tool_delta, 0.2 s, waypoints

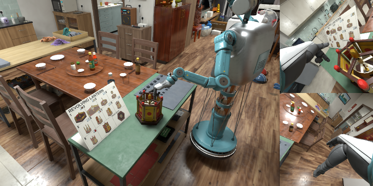R 586 236 1747, 0 100 0, -62 0 78, 96, tips 15 -12 123, 21 106 124, 4 106 125. L 107 688 972, -23 97 -11, 87 26 43, 0, tips 52 -87 90, 16 -56 127, 6 -43 74. Base. Camera 927, 0 55 83, 100 0 0

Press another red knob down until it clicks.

R500500500500500500500 L500499501501500500500t479540490i495504498m500500500 B500500500
